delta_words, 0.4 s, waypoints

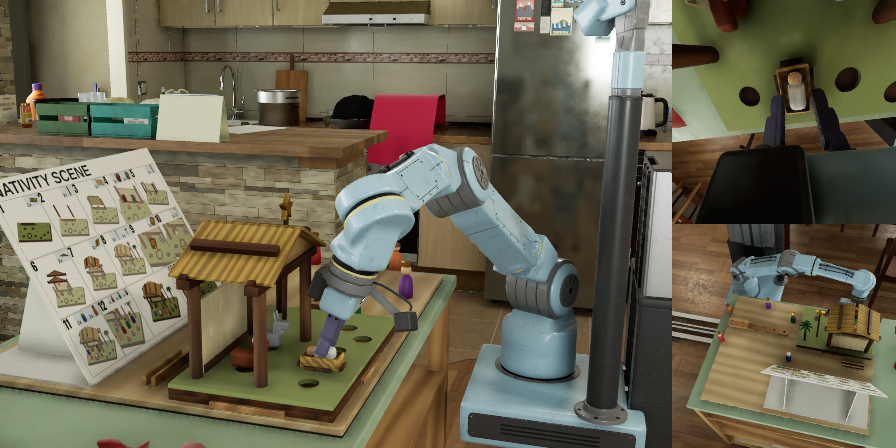R -13 377 992, -32 94 10, 29 0 96, 28. Base. Camera 446, 0 21 98, 100 0 0

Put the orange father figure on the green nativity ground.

R right 15 up 37 away 37 ccw 5 tipleft 1 open 7 B500500500
